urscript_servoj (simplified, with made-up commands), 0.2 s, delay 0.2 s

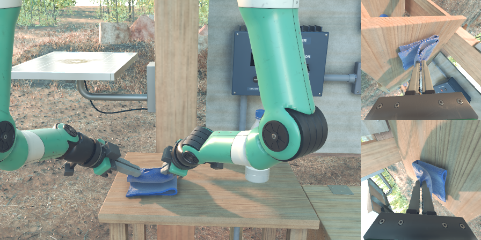R joints -38 -27 103 -33 -24 -22, 273 -55 64, 77 32 -56, -63 25 -73, 4. L joints -16 -25 101 48 -33 -99, 262 24 62, 59 -59 -55, 79 31 53, 4. Torso joints 323. Base. Camera -689 -80 491, 96 -1 -29, -1 -100 1
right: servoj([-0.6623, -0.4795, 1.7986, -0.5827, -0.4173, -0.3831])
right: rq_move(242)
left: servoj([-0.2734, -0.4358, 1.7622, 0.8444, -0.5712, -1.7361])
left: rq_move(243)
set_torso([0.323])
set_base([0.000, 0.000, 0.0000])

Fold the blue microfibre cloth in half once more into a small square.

right: servoj([-1.0219, -0.4415, 1.6700, -1.0901, -0.7055, 0.2283])
right: rq_move(255)
left: servoj([-0.3922, -0.4684, 1.7041, 0.7339, -0.4091, -1.6657])
left: rq_move(255)
